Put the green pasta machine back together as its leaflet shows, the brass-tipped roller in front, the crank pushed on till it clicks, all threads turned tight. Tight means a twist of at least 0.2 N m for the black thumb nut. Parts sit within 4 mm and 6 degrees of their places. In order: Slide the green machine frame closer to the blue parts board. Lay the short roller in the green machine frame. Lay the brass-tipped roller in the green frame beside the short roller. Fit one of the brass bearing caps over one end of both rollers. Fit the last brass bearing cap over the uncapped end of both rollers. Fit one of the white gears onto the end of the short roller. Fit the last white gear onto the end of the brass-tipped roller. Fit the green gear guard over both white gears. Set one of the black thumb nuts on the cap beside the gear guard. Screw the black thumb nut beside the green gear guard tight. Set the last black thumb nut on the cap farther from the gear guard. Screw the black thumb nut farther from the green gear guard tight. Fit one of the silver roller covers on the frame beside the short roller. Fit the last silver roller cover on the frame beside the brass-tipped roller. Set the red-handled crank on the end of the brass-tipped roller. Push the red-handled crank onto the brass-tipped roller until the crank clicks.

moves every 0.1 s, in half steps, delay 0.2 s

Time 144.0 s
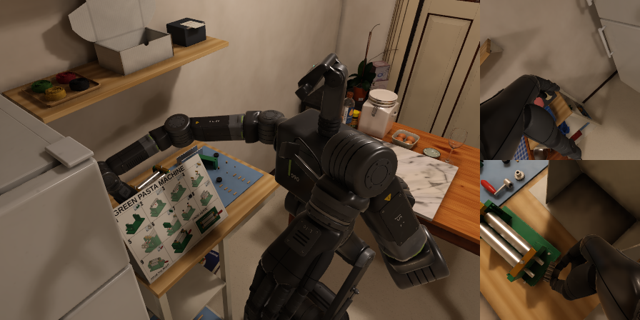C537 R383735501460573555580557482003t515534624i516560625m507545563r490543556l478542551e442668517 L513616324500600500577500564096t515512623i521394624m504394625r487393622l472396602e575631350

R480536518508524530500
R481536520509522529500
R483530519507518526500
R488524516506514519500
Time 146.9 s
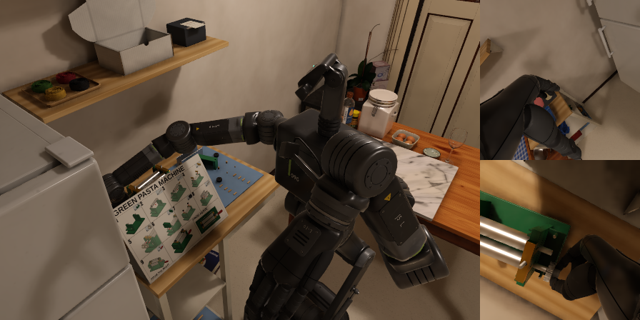C537 R375748510456552573548583470003t515534624i516560625m507545563r490543556l478542551e443675517 L513616324500600500577500564096t515512623i521394624m504394625r487393622l472396602e575631350

R507496508
R508496510t502510497i501492498
R508496510
R508498510
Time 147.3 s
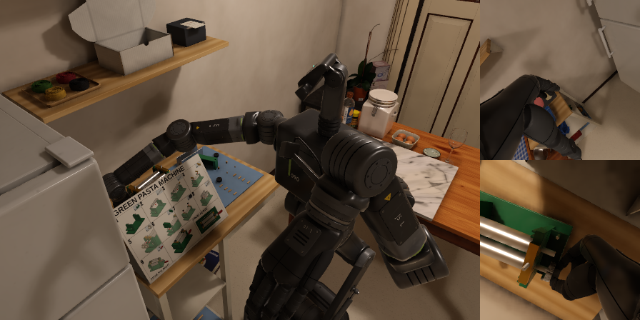C537 R376748511456552573548583470003t515534624i516560625m507545563r490543556l478542551e443675519 L513616324500600500577500564096t515512623i521394624m504394625r487393622l472396602e575631350

R509498511
R509498511
R509498511
R509498511
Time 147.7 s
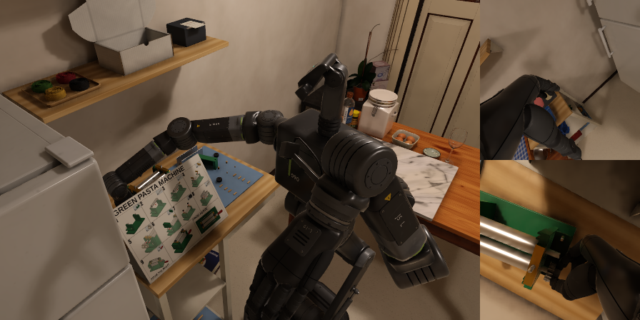C537 R377748514456552573548583470003t516534624i515560626m507545563r490543556l478542551e443674522 L513616324500600500577500564096t515512623i521394624m504394625r487393622l472396602e575631350

R509498511
R507498508
R505498504
hold
